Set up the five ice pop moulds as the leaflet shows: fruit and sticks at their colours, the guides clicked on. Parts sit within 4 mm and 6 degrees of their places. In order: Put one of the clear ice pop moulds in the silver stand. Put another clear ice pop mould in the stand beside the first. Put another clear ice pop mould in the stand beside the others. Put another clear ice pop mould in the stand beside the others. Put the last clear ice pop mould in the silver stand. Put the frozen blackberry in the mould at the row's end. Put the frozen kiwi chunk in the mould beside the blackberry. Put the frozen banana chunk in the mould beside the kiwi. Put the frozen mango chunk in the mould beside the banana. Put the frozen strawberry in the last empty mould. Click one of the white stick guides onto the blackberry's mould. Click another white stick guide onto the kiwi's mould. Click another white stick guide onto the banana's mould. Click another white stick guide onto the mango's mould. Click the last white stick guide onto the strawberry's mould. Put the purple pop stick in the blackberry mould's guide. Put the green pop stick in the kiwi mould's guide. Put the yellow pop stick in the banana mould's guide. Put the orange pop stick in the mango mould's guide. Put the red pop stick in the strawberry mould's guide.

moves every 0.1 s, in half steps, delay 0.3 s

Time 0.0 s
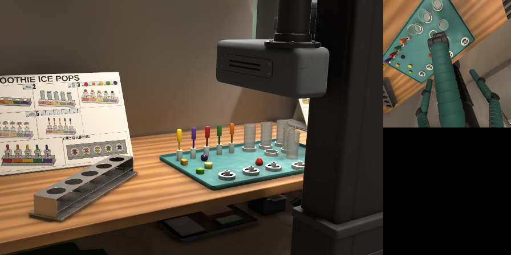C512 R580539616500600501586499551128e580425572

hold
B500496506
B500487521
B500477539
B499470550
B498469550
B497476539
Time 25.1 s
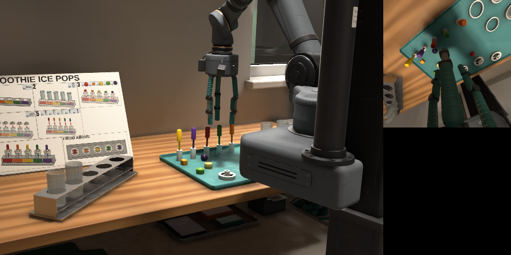C512 R526571612500600499578501563061e552467570

R597508590
R590506585
R580506574502500502500
R561506555
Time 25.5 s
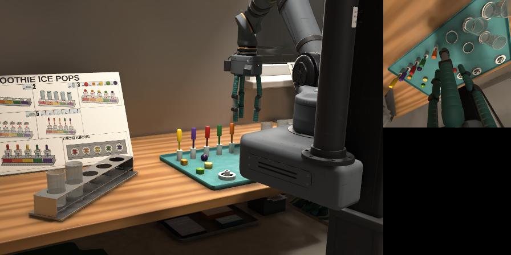C512 R547573632500600499578501563061e563473582

R538504537
R515500518
R503500506
hold
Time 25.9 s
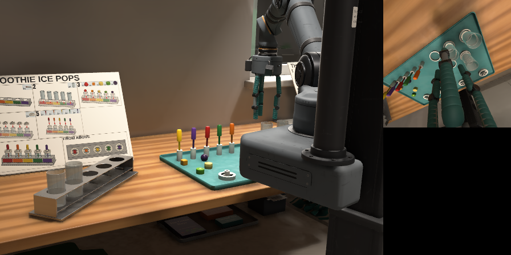C512 R563574646499600499578501563061e571483593

hold
R502512500
R504526497
R502540498
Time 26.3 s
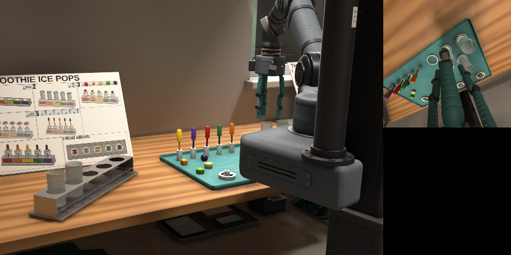C512 R567575650500600500578501563061e572484594

R500548500
R500544500
R502530500502502500472
R502514500
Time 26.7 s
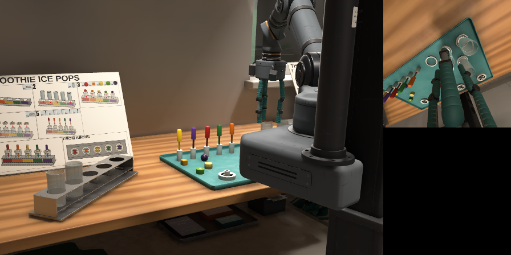C512 R567580649500600500578500563061e572486595

R500504500500500500500
hold
hold
hold
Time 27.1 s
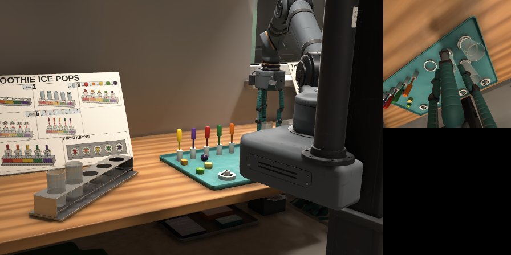C512 R567587650500600500578500562058e572488596

hold
hold
R500496500
R500480500
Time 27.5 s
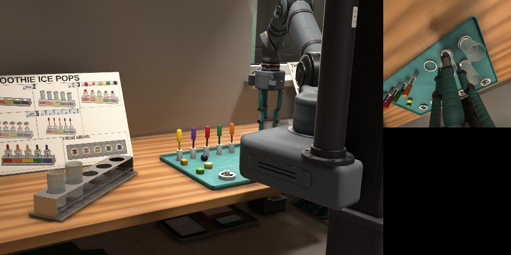C512 R567587649500600500578500563039e572488597

R500458500
R493428495
R482404487
R461398468
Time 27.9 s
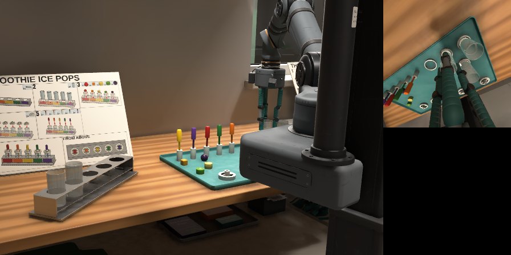C512 R567584650500600500578500563039e572487596

R438408451e474452449
R417432434
R407458423
R398484417
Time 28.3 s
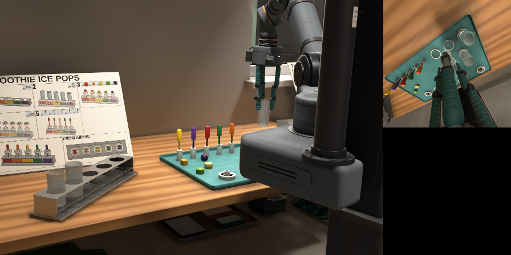C512 R561564645499600501578500562039e570478589

R396500417
R396506417
R396508417
R398508419
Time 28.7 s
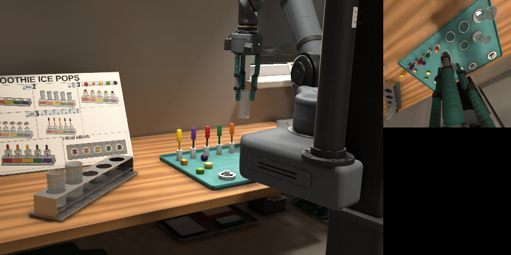C512 R544556631500600501578500562039e562469576

R400508418
R398510419
R398510419
R398510419500500498500
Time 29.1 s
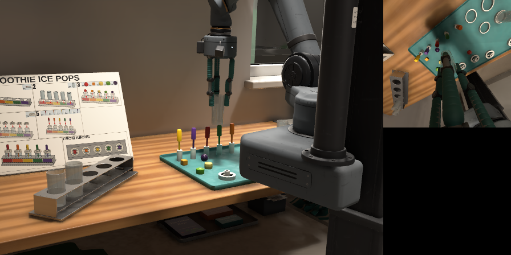C512 R522558612500600501578500563039e552464566

R398510419
R398510419
R400510418e441512475
R400508420e439516473
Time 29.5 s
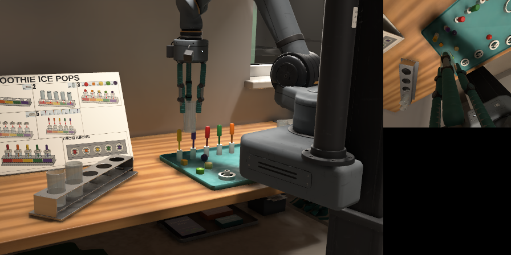C512 R497560592501600501578499562039e539463558

R400508420
R398510419
R398510419
R399512421
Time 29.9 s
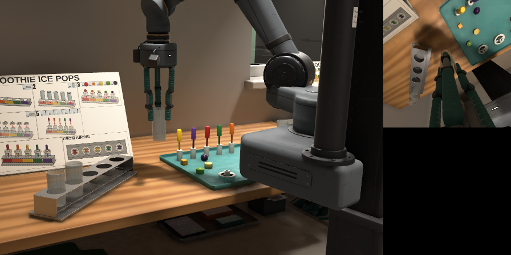C512 R478562577501600501578499562039e525466551

R400514420
R405516426
R417518436
R440522455
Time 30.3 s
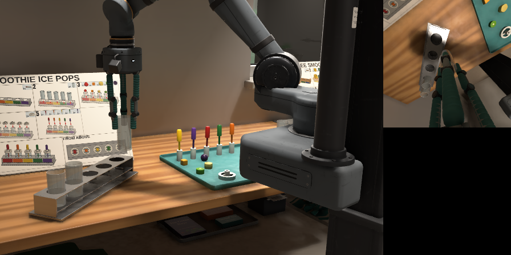C512 R453565556501600500578499562039e508471543

R465522473
R486512490
hold
R500498502
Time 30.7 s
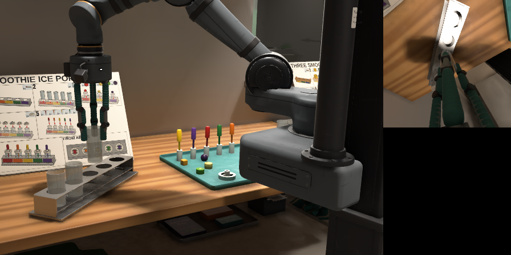C512 R437569543501600500578499563039e493478535

hold
R500502500
R498506488
R499514478
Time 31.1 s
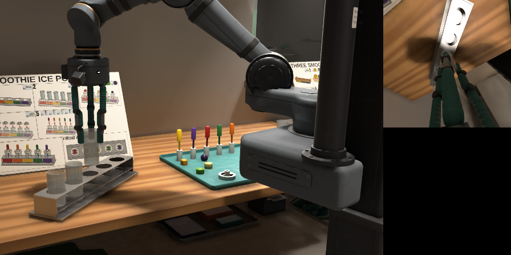C512 R436570543500600500578500562039e492479534

R499528478
R500544486
R499552494
R500550498
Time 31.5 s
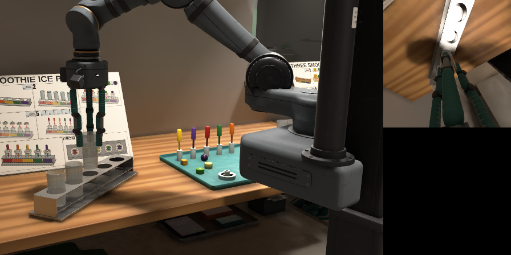C512 R436572540500600500578500562039e491480533

R500540500
R500528500500500500514
R502516500500500500500
R500504500
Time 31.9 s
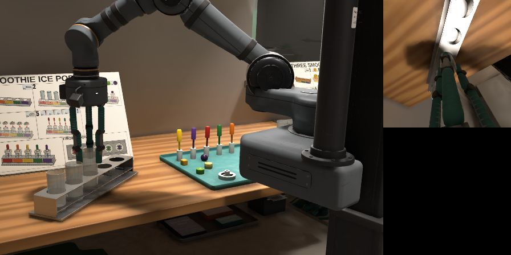C512 R436583538500600500578500563039e488483532

hold
hold
hold
R500496500
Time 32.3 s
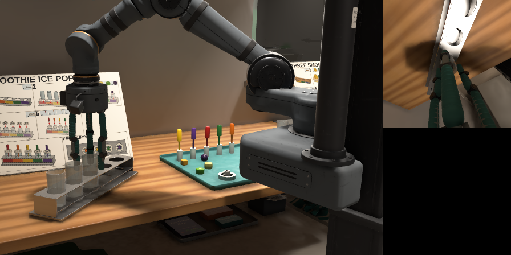C512 R436586538500600500578500563052e487485532

R500480500
R500460502500500500509
R507430505
R513412508
R531422519
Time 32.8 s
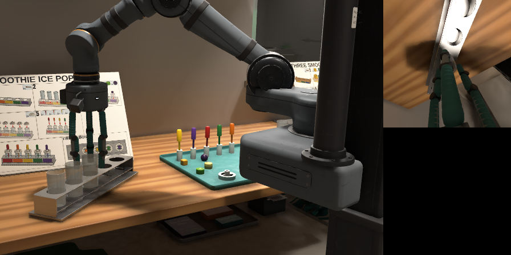C512 R436584538500600500578500563053e488484532

R552448532
R575478551
R595498562
R606506568
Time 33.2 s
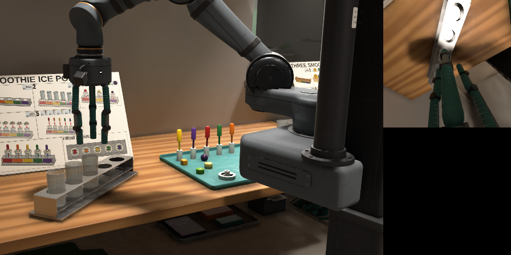C512 R438569540499600500578500563053e495476533

R608506570
R608506568
R606508568e581484538
R608508570
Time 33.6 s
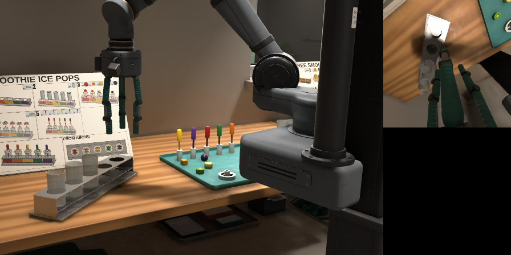C512 R458566554499600501578500563062e511468540

R608506572
R606506568
R606508568
R608508570500500500500
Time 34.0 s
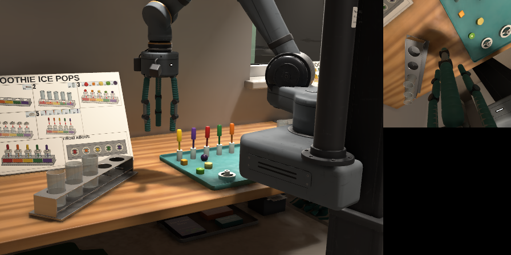C512 R482567569500600500578500563062e528464549

R608506572
R606506570
R606508570
R606508570
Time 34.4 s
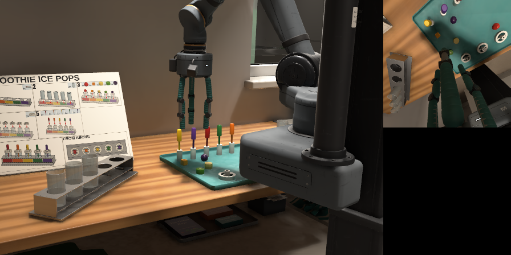C512 R505569585499600500578500563062e544462555

R606508570
R608508570
R608506570
R606508570
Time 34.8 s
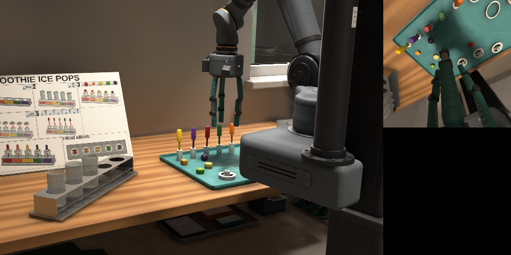C512 R528570600499600500578501563062e557463562

R606508570
R606508570
R604508569502500500500
R597508566
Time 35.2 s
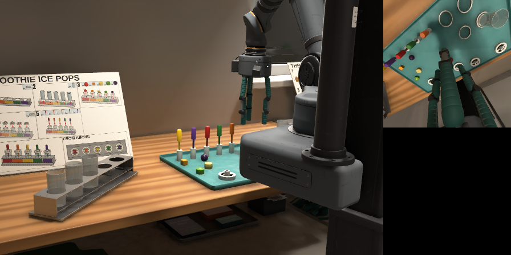C512 R552572616500600500578500563062e568466571

R588506559502500500500
R563504543
R543502528
R519500515
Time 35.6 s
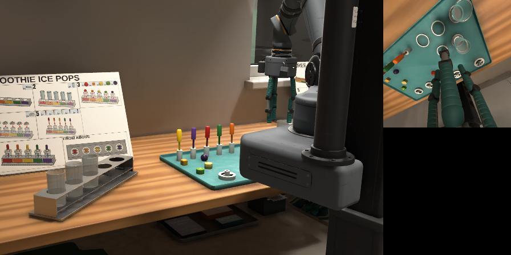C512 R572574629500600499578501563062e580472580

R505500505
hold
hold
hold
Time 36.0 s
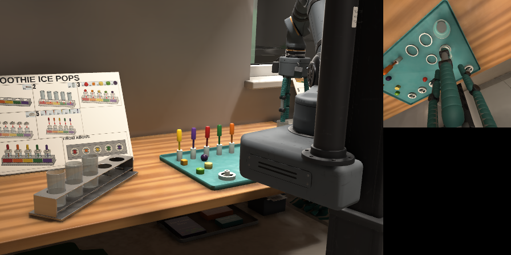C512 R585574638500600499578501563062e585476585

R498514498
R498528498
R500542498
R500548500
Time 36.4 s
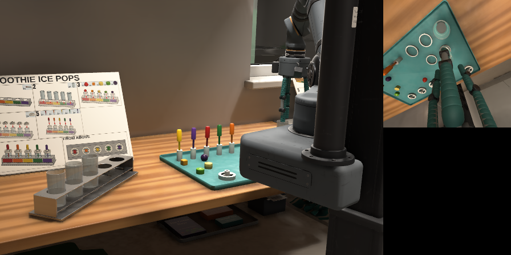C512 R585574638500600500578500563062e585476585

R500542500
R500530500500500500472
R500514500
hold
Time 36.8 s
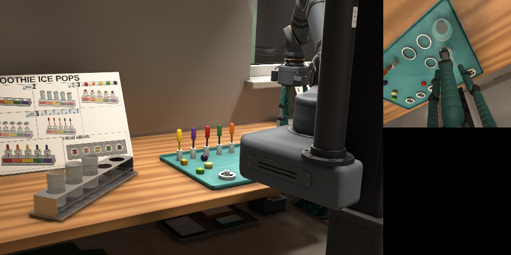C512 R584581638500600500578500563062e585479588

R500500500
hold
hold
hold
